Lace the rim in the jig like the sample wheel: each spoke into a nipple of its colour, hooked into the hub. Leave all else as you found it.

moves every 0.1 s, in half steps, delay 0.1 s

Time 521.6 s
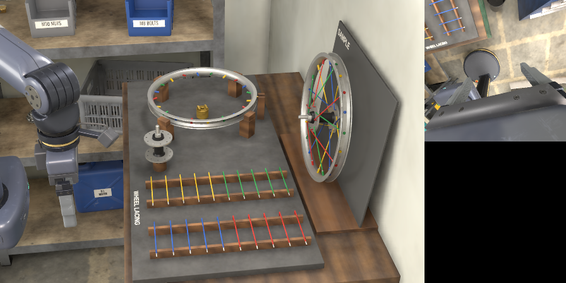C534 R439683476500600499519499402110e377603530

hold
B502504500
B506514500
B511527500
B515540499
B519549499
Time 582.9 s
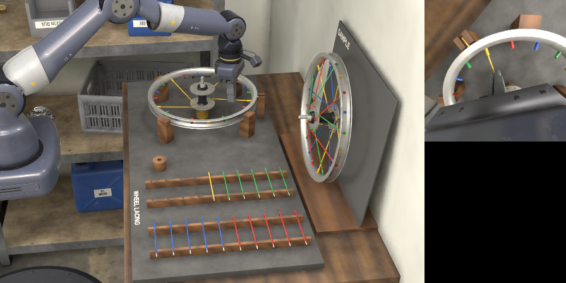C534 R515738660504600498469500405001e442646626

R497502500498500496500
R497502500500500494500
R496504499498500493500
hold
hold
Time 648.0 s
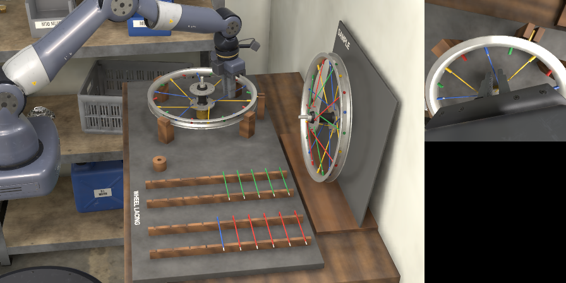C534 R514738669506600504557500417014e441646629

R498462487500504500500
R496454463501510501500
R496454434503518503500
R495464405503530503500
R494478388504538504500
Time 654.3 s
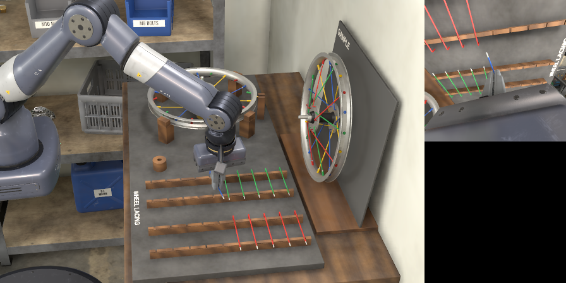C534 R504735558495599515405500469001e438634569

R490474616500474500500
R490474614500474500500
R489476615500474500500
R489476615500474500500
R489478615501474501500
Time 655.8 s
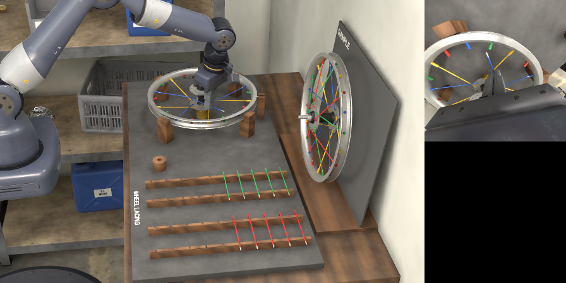C534 R499733642487599509439500421001e436631612

R499506499
hold
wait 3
R498498496
R500498494
hold
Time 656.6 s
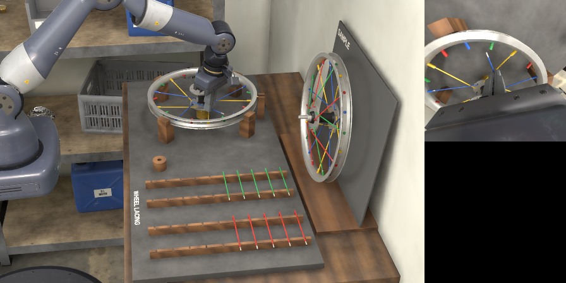C534 R499735642488599510439500421001e437632613

hold
hold
R500500500
R503500503
R503502506
R505502507
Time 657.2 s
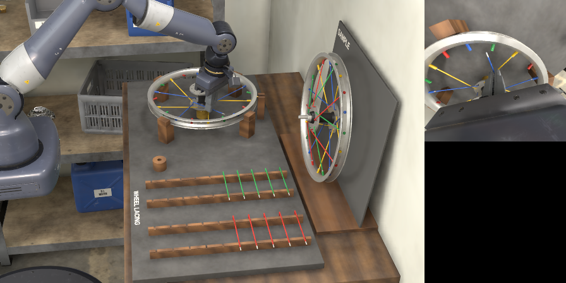C534 R500735642488599510439500421001e437633613

R506502505
R506502505499500499500
R506502505
R506502505
R506502505
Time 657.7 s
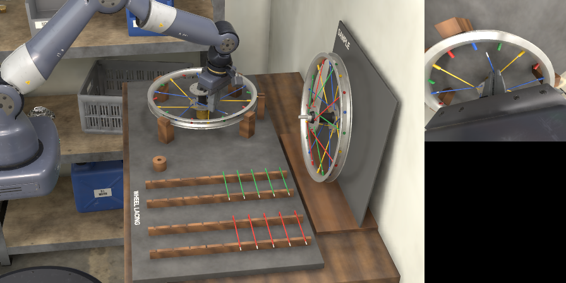C534 R501736644488599509439500421001e439635614

R506502505500500497500
R507502504
R507502504499500499500
R506502503499500499500
R507500501497500497500
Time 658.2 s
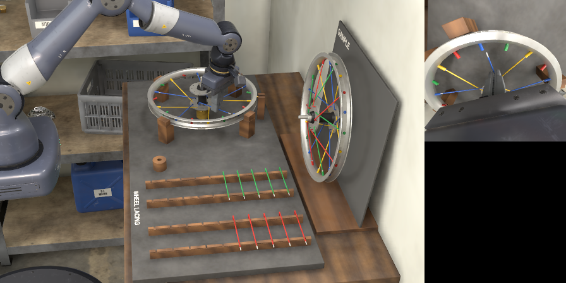C534 R504737646489599508439500421001e440637616

R506500497
R504500496
R503498494
R503496494
R504498496500500497500
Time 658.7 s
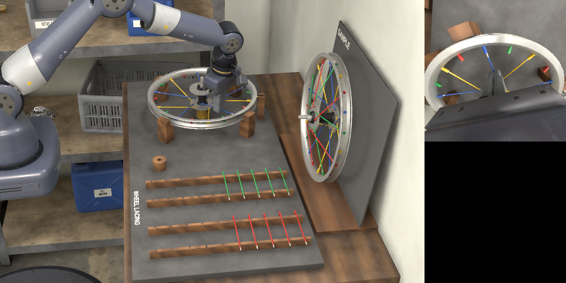C534 R505738646490599507439499421001e441638616

R505500494
R503498494499500499500
R501498496499500499500
R500500497
R499500499499500499500
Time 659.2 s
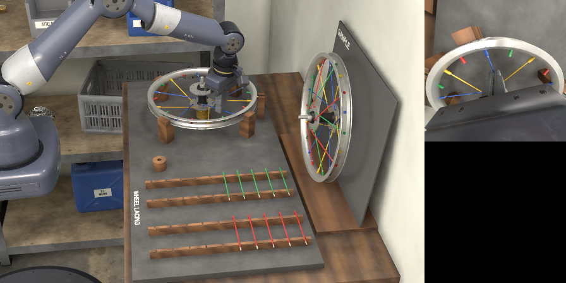C534 R507738645492599506439500421001e441638616

R499500499497500497500
hold
R497498497500500497500
R497498497500500497500
R499500499497500497500
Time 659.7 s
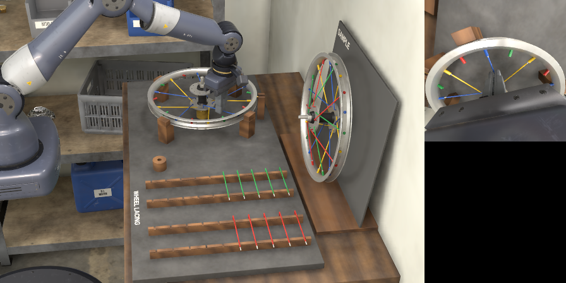C534 R507738645494600505439500421001e440638616

R499500499497500497500
R499500499497500494500
R497500497497500494500
R499500499497500497500
R499500499499500499500
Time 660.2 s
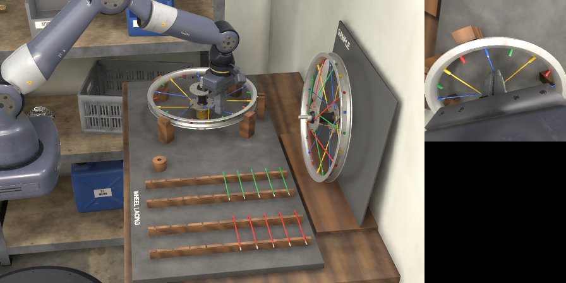C534 R507738645497600502439500421001e439637617

hold
hold
R497498497500500500513
hold
R499498499
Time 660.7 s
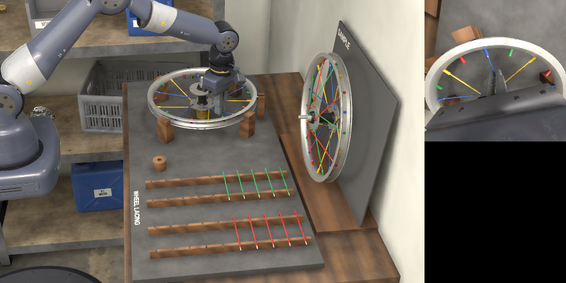C534 R507739645497600501439500421014e439637617

hold
R499494499
R498476496
R498456487500502500500
R499450469497506500500
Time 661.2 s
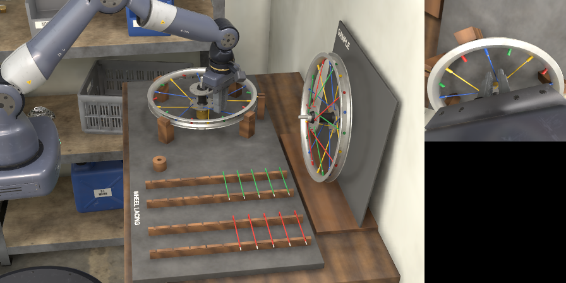C534 R507735644497600501439500421014e439636617

R501454446497512500500
R503468415494522503500
R504484389492532503500
R505502377490538505500
R504514375489540503500
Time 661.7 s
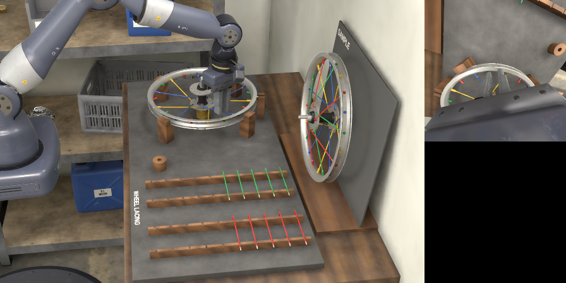C534 R508727623496600497424495435014e436630608

R505524377487542502500
R505526377487542502500
R505528377487540502500
R507528378486538501500
R506528394489530498500
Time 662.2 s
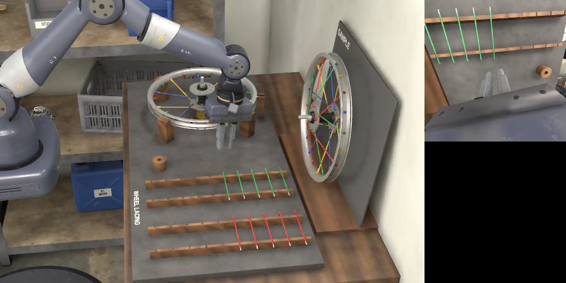C534 R509734589490599489406487470014e441633595

R504530408490524499500
R500532435494516500500
R500532462497508500500
R499518483
hold
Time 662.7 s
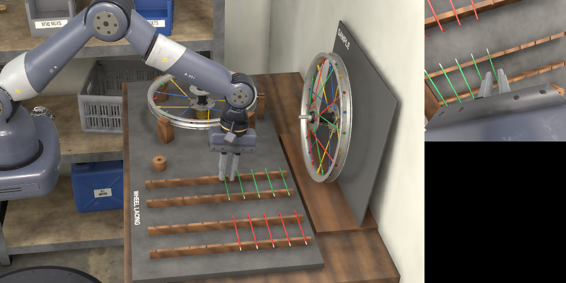C534 R510743571488598485402486487014e445639585

hold
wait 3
R499500501
hold
hold
R497498500
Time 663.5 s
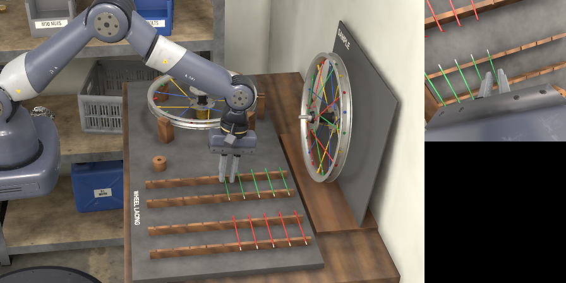C534 R510743571488598485402486486014e446640585

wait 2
R497512500500500497500
R497524500
R497524500
R500518500
R499510499
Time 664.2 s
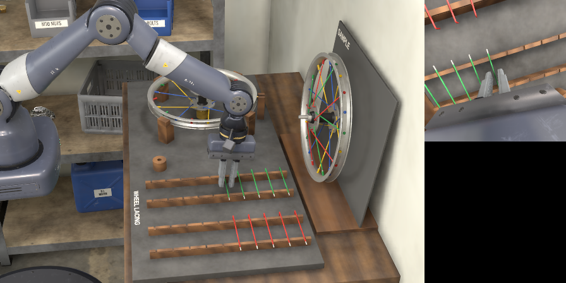C534 R510748571489598485402487486014e447641585

hold
hold
hold
R499498501501502499486
hold
hold
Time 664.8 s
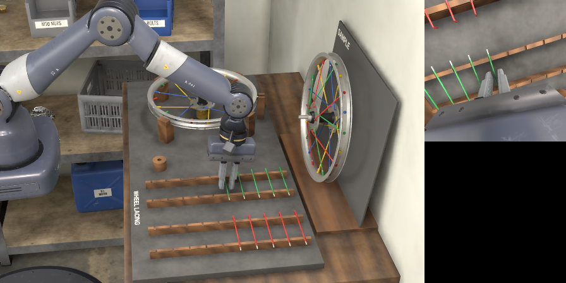C534 R510749571490598485402488487010e447641585

hold
R499496499
R497478500
R494456503
R489444517501504499500
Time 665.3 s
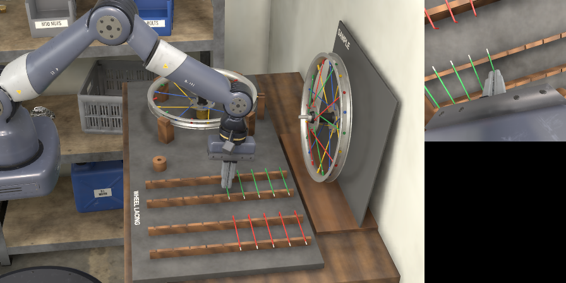C534 R510747571490598485402488487001e446640585

R484442537503510497500
R474448566505522494500
R465456590510532490500
R459462606512540490500
R456468612515546490500
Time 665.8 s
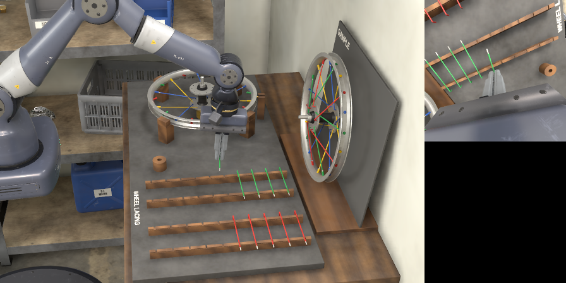C534 R505733585493599491400493502001e437629591

R456474612517550491500
R456474612519554491500
R455476613521554492500
R455482613521552495500
R456488615521550498500
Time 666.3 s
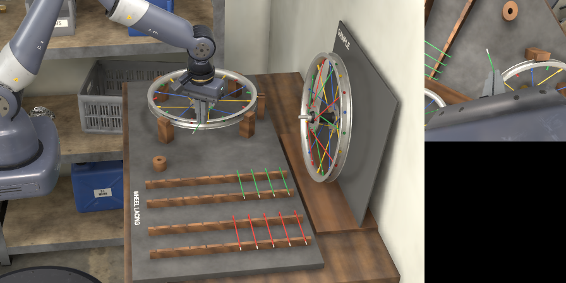C534 R494726616502600508412498547001e424618600

R459494609520544499500
R464502595518536501500
R469512578514526502500
R479522552509516503500
R488526527506508500500
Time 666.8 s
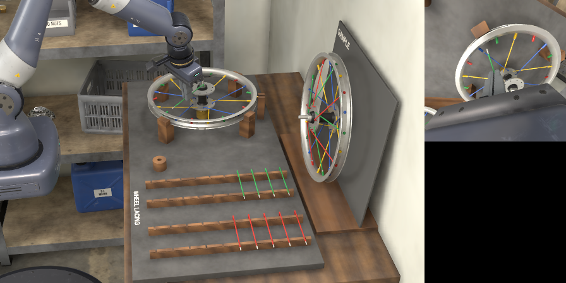C534 R483726645509597523436488576001e417615609

R495518509
hold
R499498499500500500500
hold
hold
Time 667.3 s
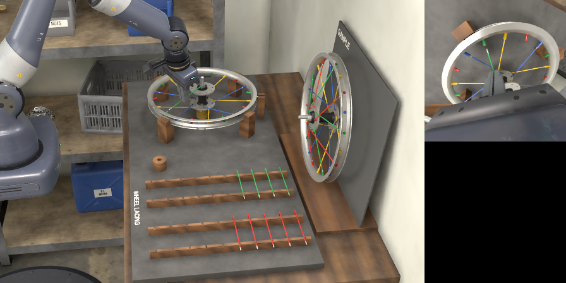C534 R482729648509597524438487577001e418616610

hold
hold
R500498497
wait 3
R500500497
R498504496497502500500
R498506496
R496504496
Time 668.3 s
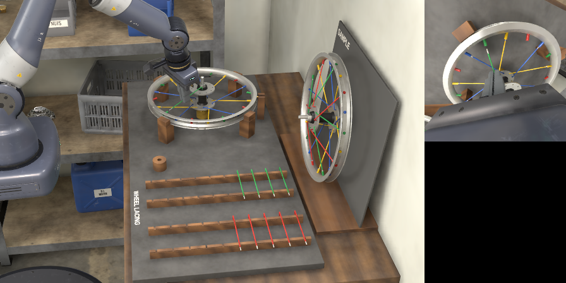C534 R482730647509597523439488578001e418616610

R494502495
R494500495
R496500496499500501500
R494500495
R496502496
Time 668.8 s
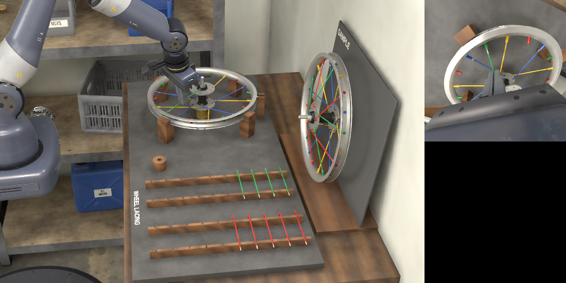C534 R481731646509597522439488578001e418616610

R496500496
R497500497499500501500
hold
R499500499499500501500
R499500499499500501500
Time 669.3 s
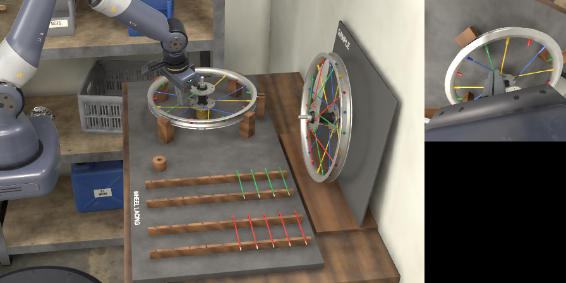C534 R481731646508597521439488578001e418616610

R499500499499500501500
R500500497499500501500
R500500497497500503500
R499502499497500503500
R497502497497500503500
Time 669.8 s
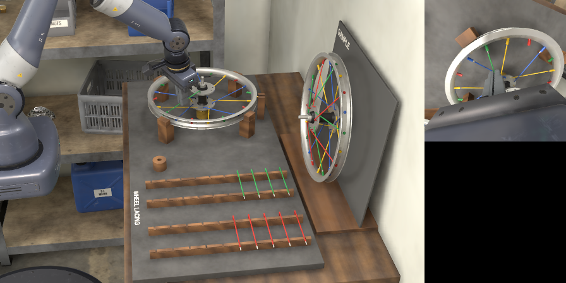C534 R481731646506598519439488579001e419617610

R497502497497500506500
hold
R500500497499500501500
hold
R499498499
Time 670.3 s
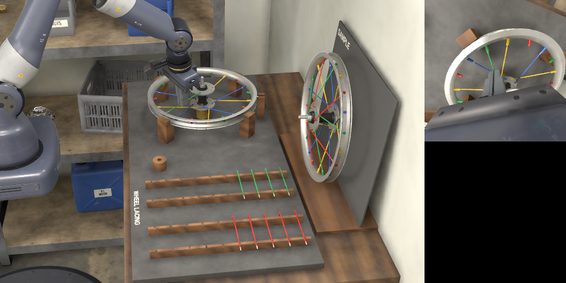C534 R480732646503598518440488579001e420618611

hold
R499498499500500500513
hold
hold
hold
R501490496
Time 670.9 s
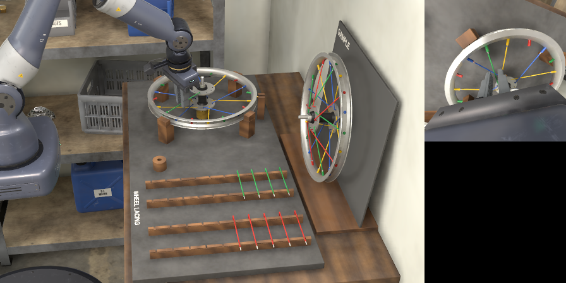C534 R480732646503598517440488579014e420618611

R503474491500498500500
R513466471497492497500
R529472442494482497500
R544484415490470496500
R554498395487460496500
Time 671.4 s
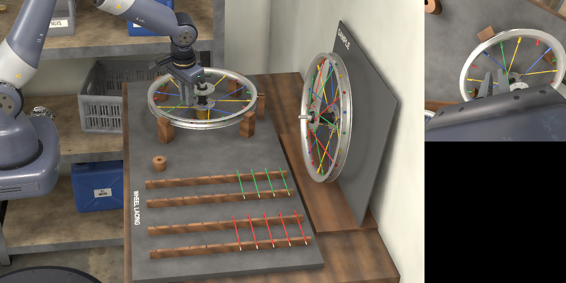C534 R485726637503599515432491573014e419616608

R559510386486452495500
R562520383483448495500
R562524383481446496500
R561526385483444498500
R561528385483446501500
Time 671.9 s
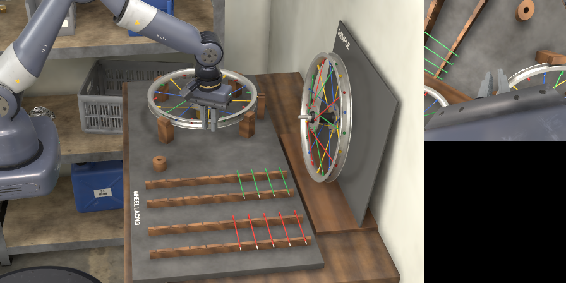C534 R502730606502600501406502534014e429622599

R561528385483448501500
R557528392485454502500
R552528403487462502500
R541530423490472502500
R525534450494484500500
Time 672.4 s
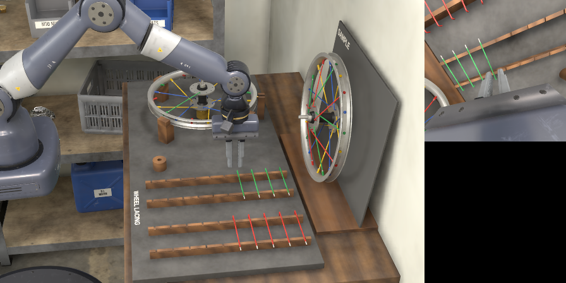C534 R517738577502599489400501492014e442635588

R513528474497492500500
hold
R499500499499500499500
R497498500
hold
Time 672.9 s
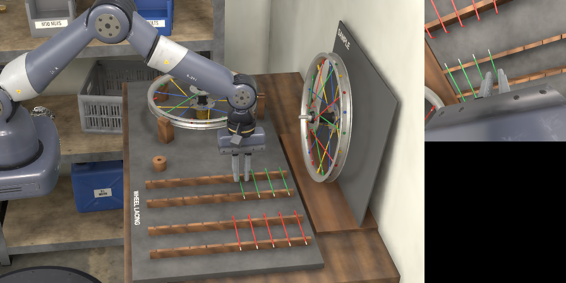C534 R520743572502599487401500487014e446640585

hold
hold
R499498501
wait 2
R497498500
hold
R497500500
R499512499
R499522499
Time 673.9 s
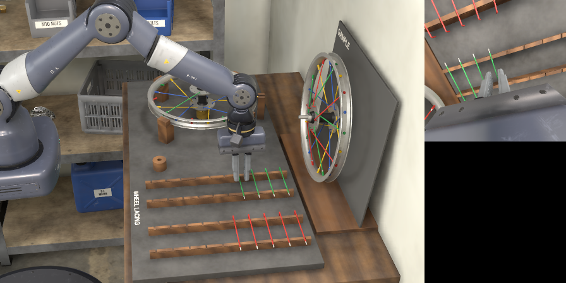C534 R520743573502599487401500487014e446640586

R499524499
R497518500500500497500
R497510500
hold
hold
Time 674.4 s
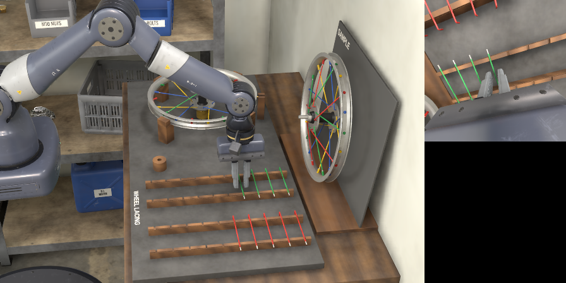C534 R520748572503599486401501487014e448642585

hold
R499498499500500500486
hold
hold
hold
R497486500
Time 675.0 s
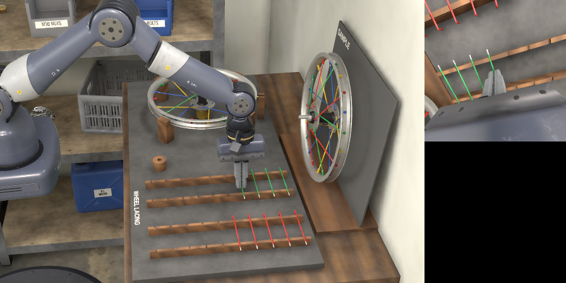C534 R520749572503599486401501487002e448642585

R497462503
R495444514501500501500
R490438534504498501500
R484440564507496501500
R478450594511494502500
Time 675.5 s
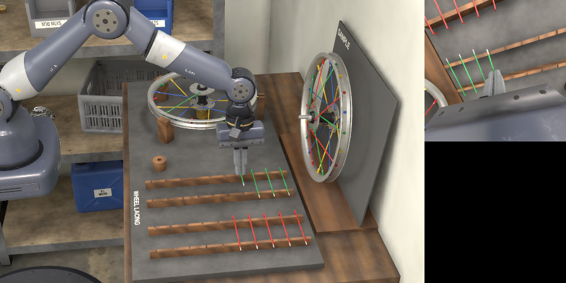C534 R519737578503599489401501486001e442635589

R473458614514492505500
R471464623517492505500
R469470627520490505500
R471472628521490506500
R469478627520490505500
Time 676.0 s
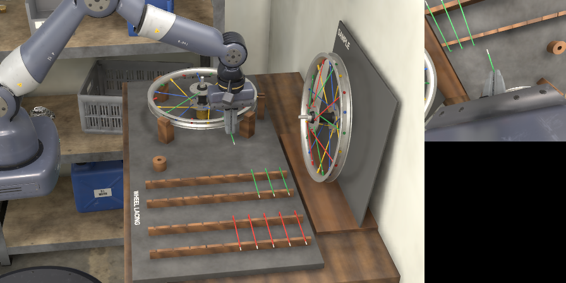C534 R512727607500600502402500479001e437629598

R471484626520490502500
R472492621519492504500
R476504606516494504500
R482518576511496502500
R489526544
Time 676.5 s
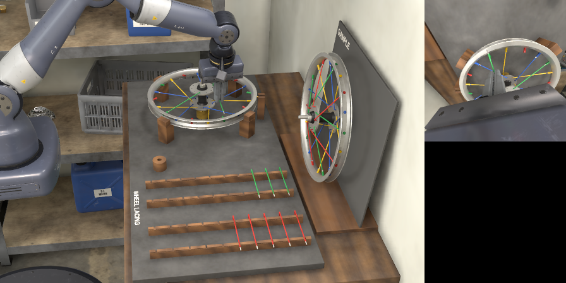C534 R505725642495598519404501471001e435629610

R494522521
R496510507
R499500499
hold
hold
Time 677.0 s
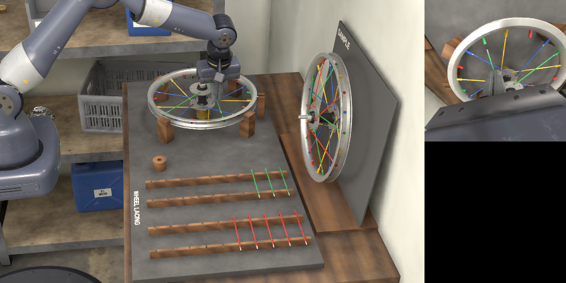C534 R504729647495598520404501471001e436631612

hold
hold
R498498496
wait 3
R499500499
R498504496
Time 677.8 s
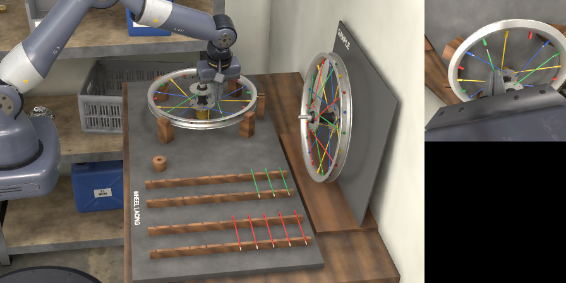C534 R504729646495598520404501471001e436631612

R500506494499500499500
R500506494
R498504493
R500502492
R501500493
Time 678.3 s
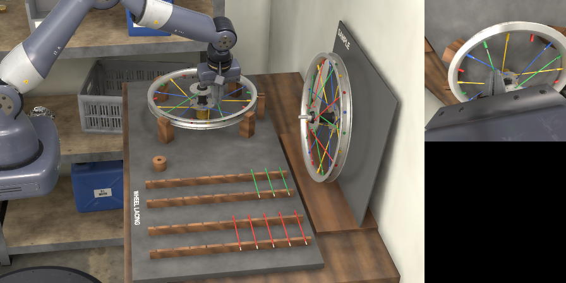C534 R504731645495598519404501471001e436631611

R500500494499500499500
R498500493
hold
R498500496497500500500
hold
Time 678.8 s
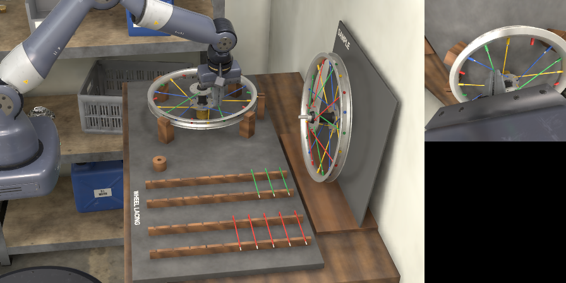C534 R505731644496598519404501471001e436631611

hold
R499500499499500499500
hold
R499500499497500500500
R499500499496500499500
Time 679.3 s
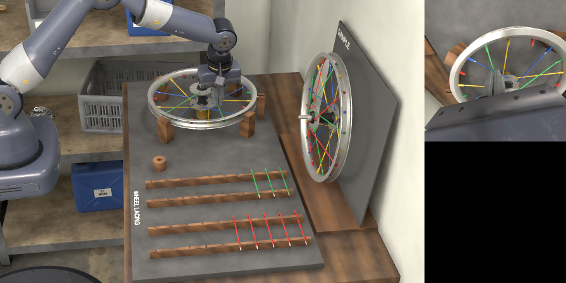C534 R505732644496599516404501471001e437632612

R499500499496500499500
R497500497496500499500
R497502497494500497500
hold
hold
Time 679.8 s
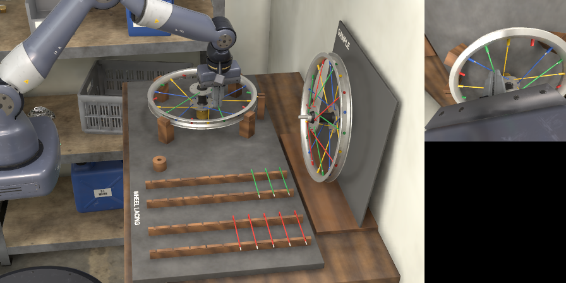C534 R505732644497599512404501470001e436632613

hold
R499498499500500500513
hold
hold
hold
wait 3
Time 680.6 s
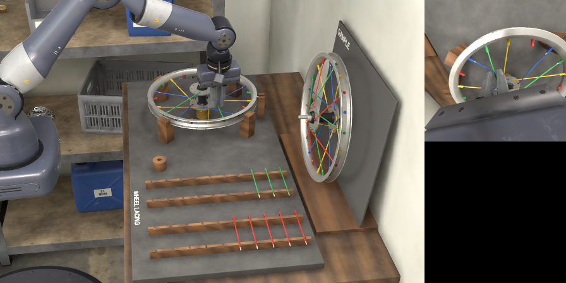C534 R505732644498599511404501470014e436632613

hold
R500490494
R500474492
R506466476499502499500
R514470450496502499500
R525482423493504499500
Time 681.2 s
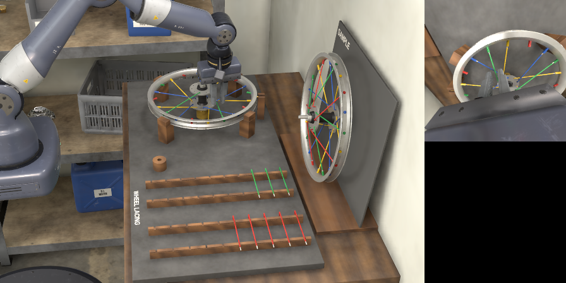C534 R505728641498599511404501471014e435630612

R533496400490506499500
R535508388487508499500
R538518385487510499500
R538522385487510496500
R538526385487508496500
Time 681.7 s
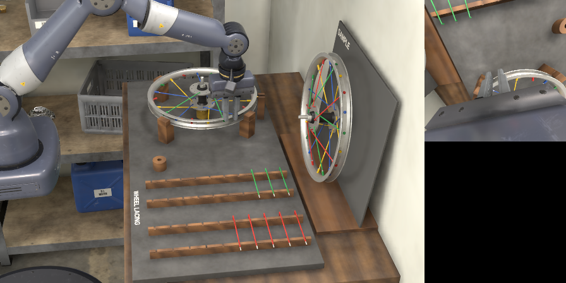C534 R516729612499600501402499478014e441634600

R537526387487508496500
R535528388487508496500
R534528395487508496500
R531528408490506496500
R523530431493504499500
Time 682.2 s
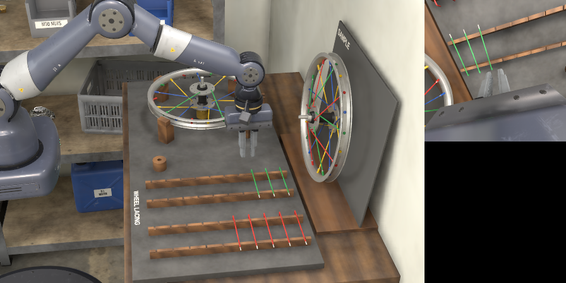C534 R525736584501599490401500485014e447641591

R514532456496502499500
R508526477
hold
R499500499
hold
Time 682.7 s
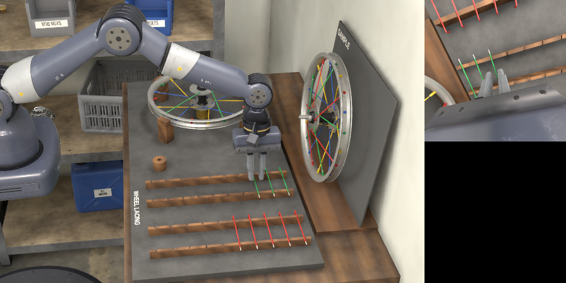C534 R529743573502599487401500487014e451648586

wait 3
R497498503
hold
R499498501
hold
hold
R499512499
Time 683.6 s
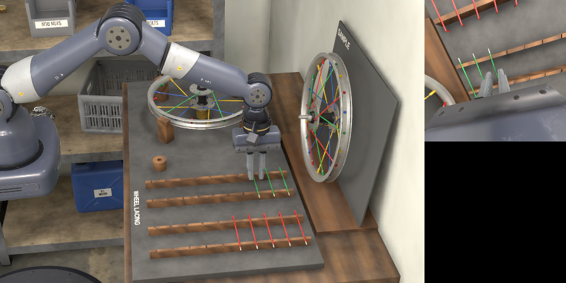C534 R529743574502599487401500487014e451648586

R499524499499500499500
R499526499
R497520500
R497510500
hold
